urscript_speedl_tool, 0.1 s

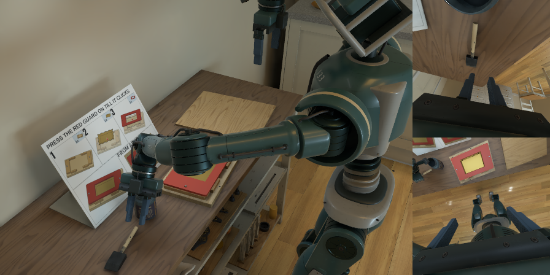R 166 500 1116, 0 100 0, 49 0 87, 110. L -196 886 862, -17 82 -55, 95 -1 -32, 30. Base. Camera 999, 0 58 82, 100 0 0

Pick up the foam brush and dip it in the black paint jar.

speedl(in_tool([0.000, 0.000, 0.000, 0.00, 0.00, 0.00]), a=5) # right
rq_move(0) # right
speedl(in_tool([0.000, 0.000, 0.000, 0.00, 0.00, 0.00]), a=5) # left
rq_move(186) # left
set_base([0.000, 0.000, 0.00])
